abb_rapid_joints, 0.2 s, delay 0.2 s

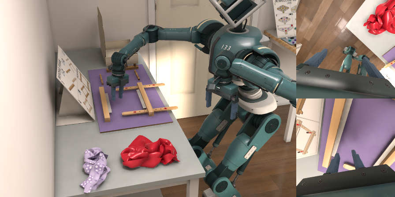R joints 88 38 -96 79 -93 76 -72, 571 -214 76, 12 4 -99, -91 -40 -13, 37. L joints 132 84 -106 129 -70 107 -112, 298 337 247, -1 0 -100, 34 -94 0, 110. Torso joints 315. Base. Camera 951 1355 971, -29 -82 -49, -94 34 -2
T_ROB_R: MoveAbsJ [88.0,37.6,-95.6,78.6,-93.4,76.3,-72.4], vmax, fine, tool0;
T_ROB_R: g_MoveTo 37.3;
T_ROB_L: MoveAbsJ [132.3,83.6,-106.4,128.9,-69.5,107.1,-112.0], vmax, fine, tool0;
T_ROB_L: g_MoveTo 110.0;
Set_torso [314.5];
Set_base [0.0,0.0,0.0];

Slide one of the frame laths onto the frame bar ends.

T_ROB_R: MoveAbsJ [90.8,38.0,-101.1,95.6,-105.4,74.0,-81.9], vmax, fine, tool0;
T_ROB_L: MoveAbsJ [132.3,83.6,-106.4,129.0,-69.6,107.1,-112.1], vmax, fine, tool0;
